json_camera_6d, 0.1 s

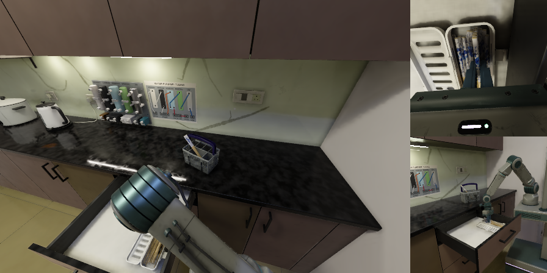R -184 431 695, 8 86 50, 97 5 -24, 5. Base. Camera 1468, 0 -84 -54
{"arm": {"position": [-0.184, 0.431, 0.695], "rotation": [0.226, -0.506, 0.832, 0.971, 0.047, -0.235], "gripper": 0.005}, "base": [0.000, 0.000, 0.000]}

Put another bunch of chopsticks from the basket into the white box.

{"arm": {"position": [-0.185, 0.431, 0.695], "rotation": [0.226, -0.507, 0.831, 0.971, 0.047, -0.236], "gripper": 0.017}, "base": [0.000, 0.000, 0.000]}
